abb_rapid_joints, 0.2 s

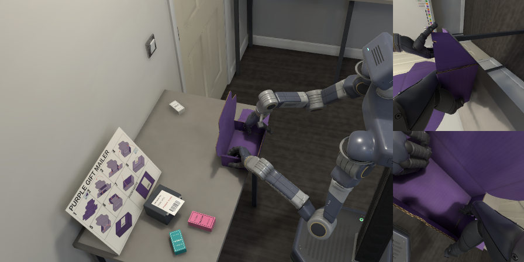R joints 13 46 -51 88 20 -108 35, 489 -89 905, -34 -15 -93, 94 0 -34, 96, tips 15 -9 124, 21 101 126, 4 104 125, -12 105 121, -29 102 104. L joints 53 27 -69 98 47 -50 -92, 561 113 902, 80 6 -59, -4 100 5, 7, tips 14 -35 124, 21 -59 123, 5 -55 123, -12 -58 121, -27 -58 109. Torso joints 589. Base. Camera 172 1191 2377, 30 -60 -74, -93 -35 -9
T_ROB_R: MoveAbsJ [12.8,46.4,-50.5,87.7,20.2,-107.6,35.3], vmax, fine, tool0;
T_ROB_R: g_MoveTo 96.0;
T_ROB_R: Set_thumb [15.1,-8.8,123.7];
T_ROB_R: Set_index [21.1,101.0,125.7];
T_ROB_R: Set_middle [4.3,103.9,124.8];
T_ROB_R: Set_ring [-12.3,104.6,121.3];
T_ROB_R: Set_little [-28.5,101.8,103.7];
T_ROB_L: MoveAbsJ [53.3,26.5,-68.9,98.2,46.6,-50.1,-91.5], vmax, fine, tool0;
T_ROB_L: g_MoveTo 7.2;
T_ROB_L: Set_thumb [13.7,-34.6,123.9];
T_ROB_L: Set_index [20.7,-58.6,123.4];
T_ROB_L: Set_middle [4.6,-54.9,122.9];
T_ROB_L: Set_ring [-12.1,-57.8,121.2];
T_ROB_L: Set_little [-27.3,-58.5,109.4];
Set_torso [588.7];
Set_base [0.0,0.0,0.0];

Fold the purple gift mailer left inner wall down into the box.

T_ROB_R: MoveAbsJ [11.9,46.9,-50.7,84.7,21.3,-108.1,34.3], vmax, fine, tool0;
T_ROB_R: g_MoveTo 95.9;
T_ROB_R: Set_thumb [15.6,-9.1,123.9];
T_ROB_R: Set_index [25.1,110.5,121.2];
T_ROB_R: Set_middle [-5.7,106.6,124.8];
T_ROB_R: Set_ring [-4.9,103.0,121.2];
T_ROB_R: Set_little [-28.4,101.9,103.6];
T_ROB_L: MoveAbsJ [54.1,24.8,-70.1,95.9,47.3,-47.6,-95.4], vmax, fine, tool0;
T_ROB_L: g_MoveTo 0.2;
T_ROB_L: Set_thumb [15.8,-46.0,120.8];
T_ROB_L: Set_index [20.7,-58.9,123.4];
T_ROB_L: Set_middle [4.3,-55.0,124.0];
T_ROB_L: Set_little [-27.2,-59.1,109.4];
Set_torso [586.7];
Set_base [-0.1,-0.1,0.0];
